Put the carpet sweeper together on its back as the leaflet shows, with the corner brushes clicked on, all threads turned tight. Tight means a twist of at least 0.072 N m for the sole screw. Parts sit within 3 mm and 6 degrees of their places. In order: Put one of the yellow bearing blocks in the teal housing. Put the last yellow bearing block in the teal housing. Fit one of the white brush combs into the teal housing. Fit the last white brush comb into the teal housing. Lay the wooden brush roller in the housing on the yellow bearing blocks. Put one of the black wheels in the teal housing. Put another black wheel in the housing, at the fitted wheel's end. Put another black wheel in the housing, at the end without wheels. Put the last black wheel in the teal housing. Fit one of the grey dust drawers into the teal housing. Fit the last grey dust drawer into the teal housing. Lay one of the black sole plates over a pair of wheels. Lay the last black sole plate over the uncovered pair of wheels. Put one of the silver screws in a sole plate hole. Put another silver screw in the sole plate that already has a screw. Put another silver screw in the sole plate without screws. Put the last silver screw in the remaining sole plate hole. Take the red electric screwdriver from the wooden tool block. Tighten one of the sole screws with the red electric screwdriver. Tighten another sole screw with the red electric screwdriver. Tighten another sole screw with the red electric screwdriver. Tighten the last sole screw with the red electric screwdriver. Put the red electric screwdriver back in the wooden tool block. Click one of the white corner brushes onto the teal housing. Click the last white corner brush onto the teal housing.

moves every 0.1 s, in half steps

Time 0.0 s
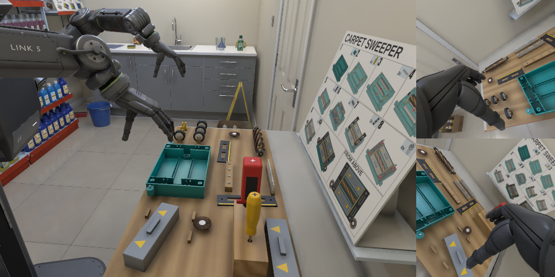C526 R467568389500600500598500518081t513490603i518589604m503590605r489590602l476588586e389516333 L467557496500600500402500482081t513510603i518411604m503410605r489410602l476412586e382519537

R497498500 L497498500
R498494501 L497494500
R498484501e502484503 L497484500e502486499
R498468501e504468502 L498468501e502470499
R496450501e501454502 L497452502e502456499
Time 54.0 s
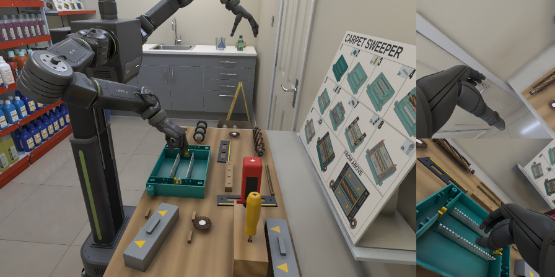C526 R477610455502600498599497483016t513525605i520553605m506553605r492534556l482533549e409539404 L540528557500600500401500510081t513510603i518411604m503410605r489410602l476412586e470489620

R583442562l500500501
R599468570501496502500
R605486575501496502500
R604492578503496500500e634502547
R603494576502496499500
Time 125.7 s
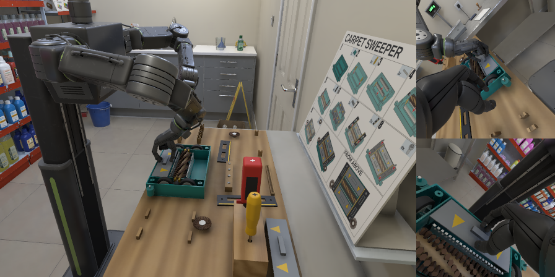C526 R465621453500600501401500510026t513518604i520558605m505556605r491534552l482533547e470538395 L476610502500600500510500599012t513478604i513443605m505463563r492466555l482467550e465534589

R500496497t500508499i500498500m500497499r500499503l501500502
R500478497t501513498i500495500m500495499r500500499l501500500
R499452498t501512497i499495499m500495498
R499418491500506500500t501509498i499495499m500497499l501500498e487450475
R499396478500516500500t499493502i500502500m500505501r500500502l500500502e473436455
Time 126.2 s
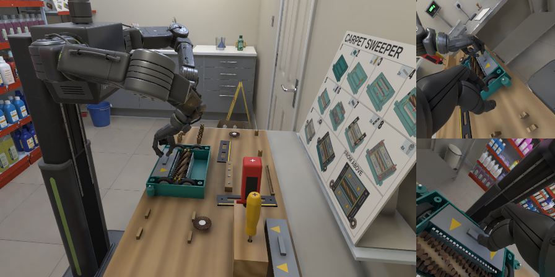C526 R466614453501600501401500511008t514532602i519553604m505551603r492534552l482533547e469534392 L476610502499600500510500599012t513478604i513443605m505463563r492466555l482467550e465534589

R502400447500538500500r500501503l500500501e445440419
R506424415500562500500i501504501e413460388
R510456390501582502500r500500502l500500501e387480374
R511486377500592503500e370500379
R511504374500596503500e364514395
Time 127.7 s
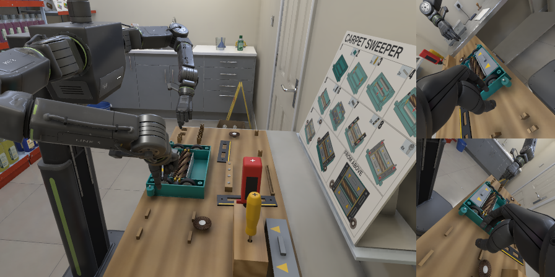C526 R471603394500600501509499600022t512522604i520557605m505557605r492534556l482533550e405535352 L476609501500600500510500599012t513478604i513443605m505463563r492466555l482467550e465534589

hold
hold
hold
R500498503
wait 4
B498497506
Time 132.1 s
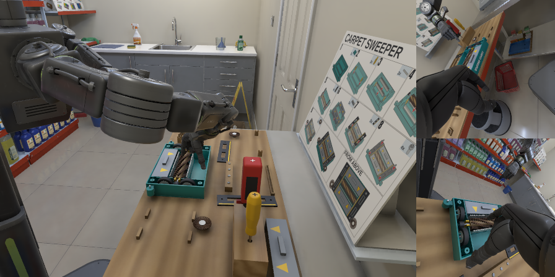C526 R491603422500600500435500576060t513490603i513588604m505536563r492534556l482533550e474535345 L417609500500600500436500577012t513478604i513443605m505463563r492466555l482467550e347534553

R543470494502510499500t500511501i500489501
R578470489502518496500t500504501i500497501
R604478485504524495500t500507501i500494501m500500499r500500499l500500499
R622488482504528492500t499503500i499497500m501500500r500499500l500500501
R630496479504530492500t500502500i500497500l501500500
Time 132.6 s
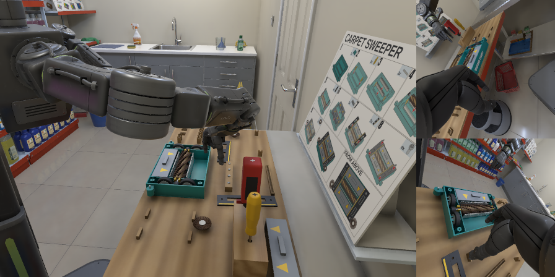C526 R509598419503600503446499584042t513502605i513576606m505536562r492534555l482533549e476534347 L417609500500600500436500577012t513478604i513443605m505463563r492466555l482467550e347534553

R630498472503532490500t500505500i500496500m500500498r500500498l501500499
R623498459503534490500t500499499i500501499m499500500r500501500l501500500
R612498440502536489500t500499500i500501500
R599498418502538489500t500504500i500496500m500500499r500500499l500500499
R576500397502538489500t500501500i500499500m500500501r500500501l500500501
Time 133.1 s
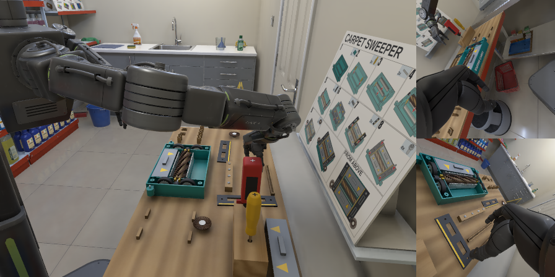C526 R536598409509599504470499595041t513502605i513575606m505536562r492534555l483533549e479534351 L417610500500600500436500577012t513478604i513443605m505463563r492466555l482467550e346534553

R553500381500538490500t500505500i500495500m501500499r500500499l500500499
R531500370500536490500t500508500i500492500m500500498r500500498l500500498
R514500368500532490500t500497499i500504499m500500501r500500501l500500501
R503502366499530491500i500506499r500500501
R498512369499530491500l500500502
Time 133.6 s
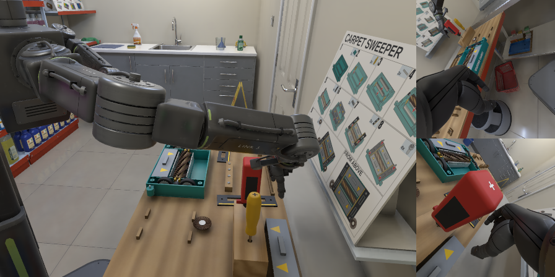C526 R543598381517599501496499600038t513505605i513574605m505536562r492534555l482533550e471536341 L417609500500600500436500577012t513478604i513443605m505463563r492466555l482467550e346534553

R497538382499526491500e465514471
R498564404498522494500e485512489
R499578437498514497500e507508507
R500572466499508498500
R497548485
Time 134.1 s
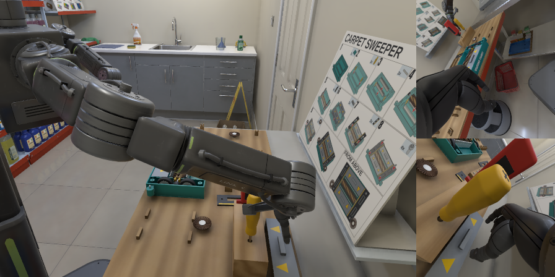C526 R544611361520598498510500599042t513502604i513576605m505536563r492534555l482533550e468538339 L417609500500600500436500577012t513478604i513443605m505463563r492466555l482467550e347534553

R497520495
hold
R497498500499500498500
hold
hold
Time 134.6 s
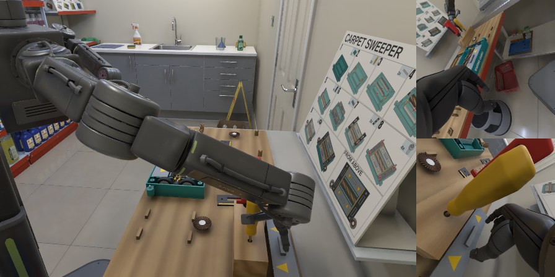C526 R544614361521598498511500599042t513502604i513576605m505536563r492534555l482533550e469538339 L417609500500600500436500577012t513478604i513443605m505463563r492466555l482467550e347534553

hold
R496496501
R495496503
hold
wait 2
R500510503
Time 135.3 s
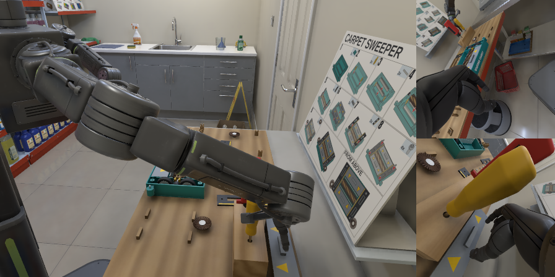C526 R544614361521598498511500599042t513502604i513576605m505536563r492534555l482533550e468538339 L417609500500600500436500577012t513478604i513443605m505463563r492466555l482467550e347534553

R501522504500498500500
R501534504
R500538503500498500500
R498532501
R497524502
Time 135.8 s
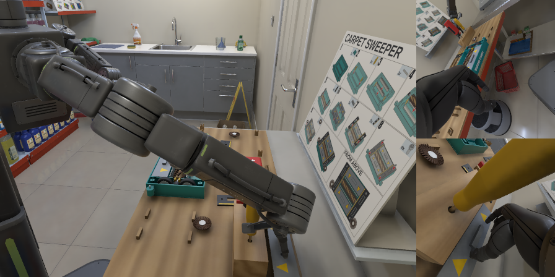C526 R544621362521598498510500600042t513502604i513576605m505536563r492534555l482533550e473539344 L417610500500600500436500577012t513478604i513443605m505463563r492466555l482467550e347534553

R496514501
hold
hold
hold
Rt500500501
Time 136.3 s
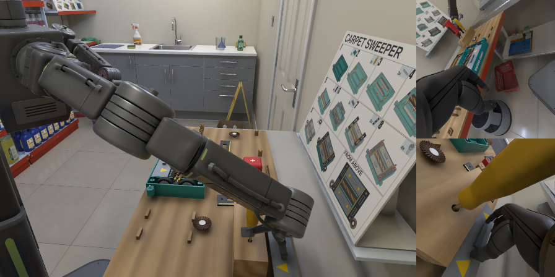C526 R544622362521598498510500600042t512502604i512576605m505536563r492534555l482533550e473540344 L417609500500600500436500577012t513478604i513443605m505463563r492466555l482467550e347534553

Rt500503501i500497501
Rt500506500i500494500
Rt500504500
Ri501496500
Rt501504500i501494500
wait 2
Rt500504500i500494500
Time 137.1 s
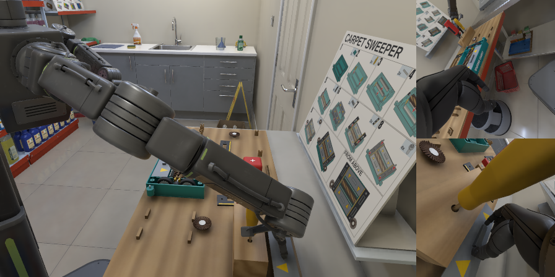C526 R544622362521598498510500600034t512506604i512570605m505536563r492534555l482533550e473540344 L417610500500600500436500577012t513478604i513443605m505463563r492466555l482467550e347534553

Rt500499500
Ri500495500
Rt501499500i501495500
hold
Ri501495500
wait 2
Rt501504500i501497500
Rt501510500i501493499m500500498r500500499l500500499
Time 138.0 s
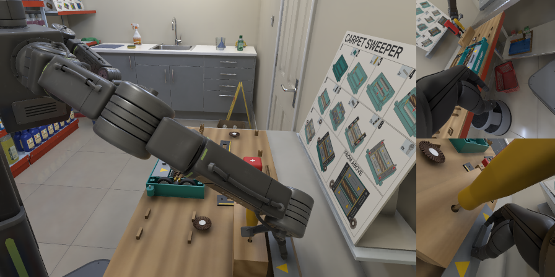C526 R544622362521598498510500600033t512505604i512566605m505536563r492534555l482533550e473540344 L417609500500600500436500577012t513478604i513443605m505463563r492466555l482467550e347534553

Rt501514500i502489499m500500497r500500497l501500498
R499500498i502488498
R499484498t501514499i502487498m500500497l501500498
R497462500i501487498m500500497r500500498l500500498
R498426504r500500498l500500498
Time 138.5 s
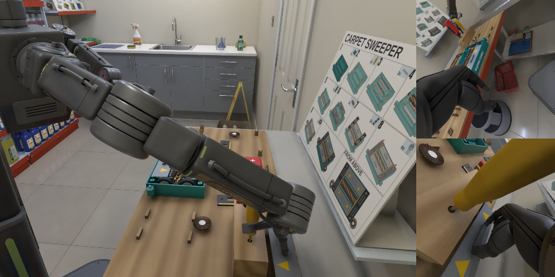C526 R544620362521598498510500600031t513507605i513565605m505536558r492534552l483533547e472539343 L417610500500600500436500577012t513478604i513443605m505463563r492466555l482467550e347534553

R496398512m500500497r500500498l500500498
R499390537
R503400567t500512499m500500497r500500498l500500498
R507428596
R509458616
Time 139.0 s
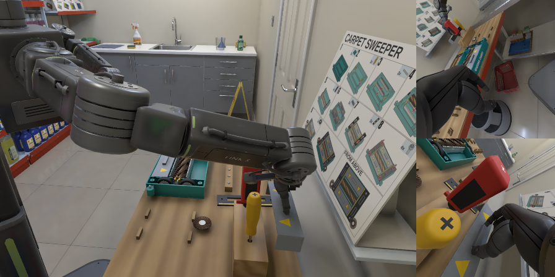C526 R545599374521598497510501600031t513507605i513565605m505536554r492534549l482533544e467535338 L417609500500600500436500577012t513478604i513443605m505463563r492466555l482467550e347534553

R510480628m500501499r500501498l500501499
R508490632
R502494631
R495496631
R482496630m500501499r499501499l500501499
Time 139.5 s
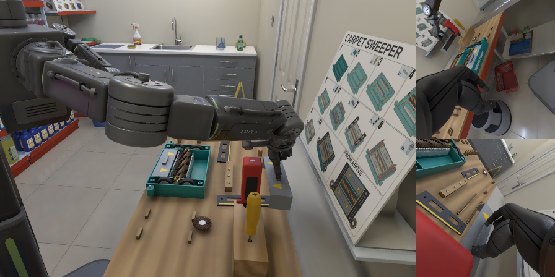C526 R547597403520598497510501600031t512507605i513565605m505537553r492534548l482534544e475536345 L417609500500600500436500577012t513478604i513443605m505463563r492466555l482467550e347534553

R468496628
R449498622
R432498612
R414496600
R400496588
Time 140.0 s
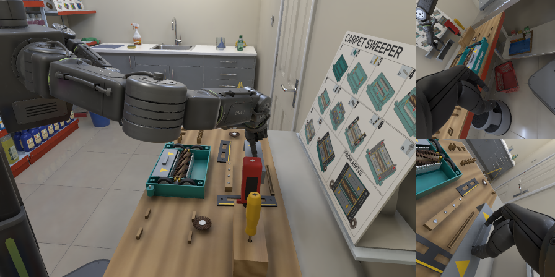C526 R534597429521598497510501600032t512507605i513565605m505538552r491535547l482535543e479537351 L417609500500600500436500577012t513478604i513443605m505463563r492466555l482467550e347534553

R391496577
R384498568
R380500563
R380502558
R383512556
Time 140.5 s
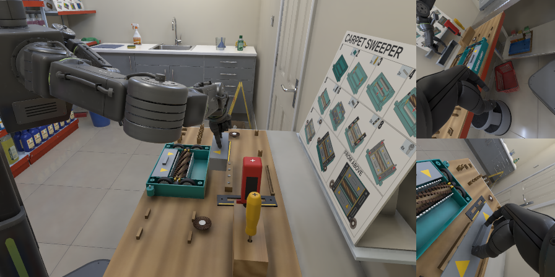C526 R509598444521598498510500600032t512507605i513565605m505538552r491535547l482535543e479538352 L417609500500600500436500577012t513478604i513443605m505463563r492466555l482467550e347534553

R389526551501500502500
R413544540
R444552525
R472542512
R488522504
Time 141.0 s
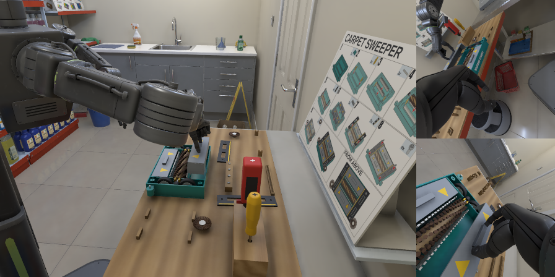C526 R495607451521598498510500600032t512507605i513565605m505538552r491535547l482535543e483543357 L417610500500600500436500577012t513478604i513443605m505463563r492466555l482467550e347534553

hold
hold
hold
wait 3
R500500497
hold
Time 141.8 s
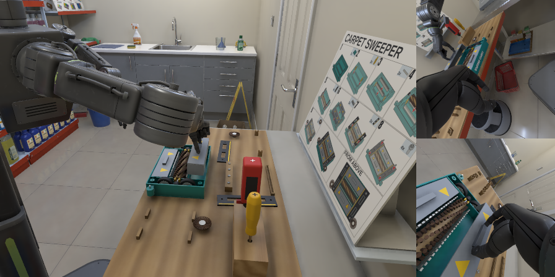C526 R495607451521598498510500600032t512507605i513565605m505538552r491535547l482535543e483543357 L417610500500600500436500577012t513478604i513443605m505463563r492466555l482467550e346534553

hold
R499498498
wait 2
R497498502499500496500
R495500503500500493500
R495514503
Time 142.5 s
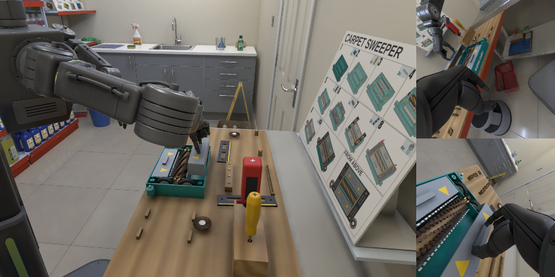C526 R495607451523597498510500600032t512507605i513565605m505538552r491535547l482535543e483543357 L417609500500600500436500577012t513478604i513443605m505463563r492466555l482467550e346534553

R496528501
R497540500
R497546500
R497546500
R497542500
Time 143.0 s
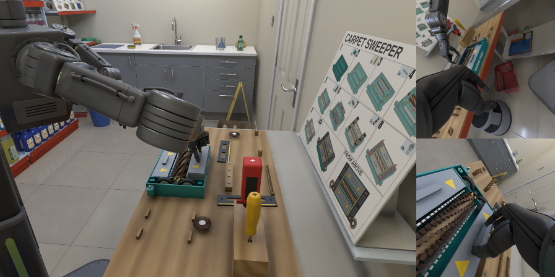C526 R495617452523597498510500600032t512507605i513565605m505538552r491535547l482535543e483547359 L417609500500600500436500577012t513478604i513443605m505463563r492466555l482467550e346534553

R497534500
R496526498
hold
hold
R499500498
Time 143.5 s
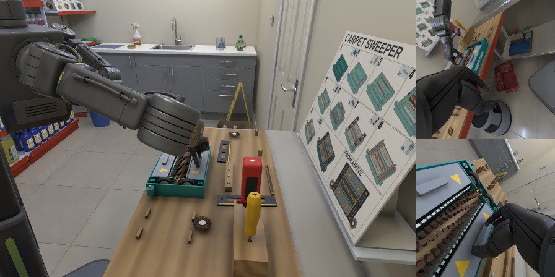C526 R495621452524597498510500600032t512507605i513565605m505538552r491535547l482535543e483549360 L417609500500600500436500577012t513478604i513443605m505463563r492466555l482467550e346534553

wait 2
Rt501506500i501494500
Rt501500500i500499500
Rt500499500i500501500
Rt500498500i500502500
Rt500498500i500502500
Rt500497500i500503500
Rt500493500i500512500m500499504r500500502l500499503
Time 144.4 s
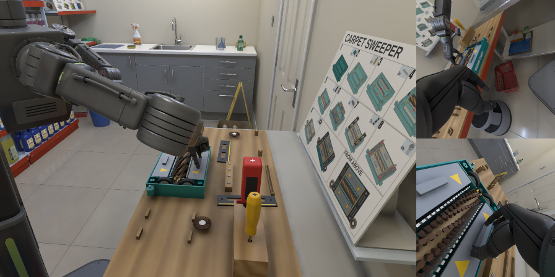C526 R495621451524597498510500600036t513504605i512568605m505538552r491535547l482535543e483549360 L417610500500600500436500577012t513478604i513443605m505463563r492466555l482467550e347534553

Rt500496500i500513500m500500505r500499503
Rt500499500i501512499m500500505r500499506l501499505
Rt500501500i500503500m500500505
Ri500498500m500499504l500500502
Rm500499504r500500502l500500501
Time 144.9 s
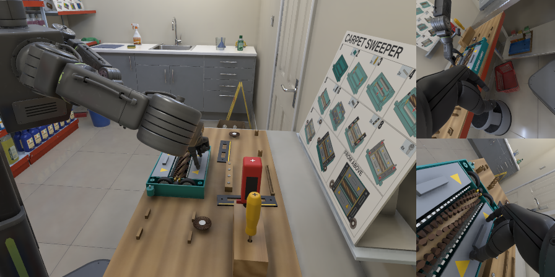C526 R495621451524597498510500600046t513501605i513580605m505537560r491534553l482534548e483549360 L417610500500600500436500577012t513478604i513443605m505463563r492466555l482467550e347534553

R498486497r500500502l500500501
R498466497
R501438502500504500500l500500501
R505414511500512500500r500500501e506466498
R515420531501532504500e517480527
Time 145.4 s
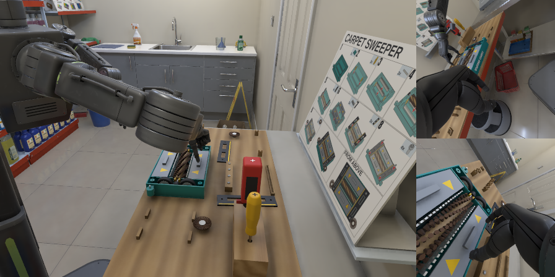C526 R495612452524597497512500599044t513501605i513578605m505537562r491534555l482534549e483545359 L417609500500600500436500577012t513478604i513443605m505463563r492466555l482467550e346534553

R532458558501558509500
R542496580504580512500
R551516593505590511500
R553520595509594509500
R550520595510594507500
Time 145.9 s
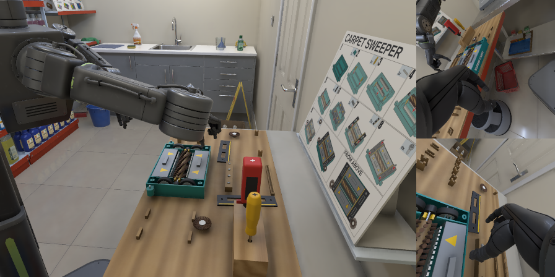C526 R505609468511599490563501577044t513501605i513578605m505537562r491534555l482534549e490551380 L417610500500600500436500577012t513478604i513443605m505463563r492466555l482467550e347534553

R547522591512596506500e506528643
R546522590513594505500e501500651
R549522590514594502500e493476659
R550520592513594501500e477468665
R544532579512582499500e464476657
